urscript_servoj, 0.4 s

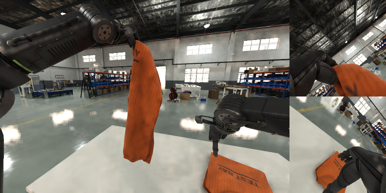R joints 133 19 -115 89 -84 67 -113, 567 -37 1158, 0 0 -100, 100 0 0, 81, tips 13 -10 103, 18 89 104, 3 90 105, -11 90 102, -24 88 86. L joints -8 138 49 78 86 -38 43, 539 290 1562, 87 1 -50, -50 0 -87, 0, tips 12 -31 105, 18 -44 106, 2 -43 106, -10 -38 103, -24 -40 92. Torso joints 691. Base. Head 28 10. Camera 136 45 1419, 87 46 -18, 47 -88 0
servoj([2.3199, 0.3395, -2.0074, 1.5576, -1.4597, 1.1726, -1.9675]) # right
rq_move(0) # right
set_thumb([0.013, -0.010, 0.103]) # right
set_index([0.018, 0.089, 0.104]) # right
set_middle([0.003, 0.090, 0.105]) # right
set_ring([-0.011, 0.090, 0.102]) # right
set_little([-0.024, 0.088, 0.086]) # right
servoj([-0.1427, 2.4121, 0.8555, 1.3644, 1.5046, -0.6643, 0.7432]) # left
rq_move(255) # left
set_thumb([0.012, -0.031, 0.105]) # left
set_index([0.018, -0.044, 0.106]) # left
set_middle([0.002, -0.043, 0.106]) # left
set_ring([-0.010, -0.038, 0.103]) # left
set_little([-0.024, -0.040, 0.092]) # left
set_torso([0.691])
set_base([0.000, 0.000, 0.0000])
set_head([0.4864, 0.1782])

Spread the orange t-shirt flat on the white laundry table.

servoj([2.3204, 0.3348, -2.0067, 1.5558, -1.4592, 1.1742, -1.9656]) # right
servoj([-0.1414, 2.4070, 0.8553, 1.3650, 1.5059, -0.6638, 0.7400]) # left
set_thumb([0.019, -0.071, 0.081]) # left
set_index([0.015, -0.019, 0.093]) # left
set_middle([0.004, -0.030, 0.099]) # left
set_ring([-0.010, -0.039, 0.102]) # left
set_little([-0.023, -0.040, 0.092]) # left
set_base([-0.001, 0.005, 0.0020])
set_head([0.4872, 0.1744])
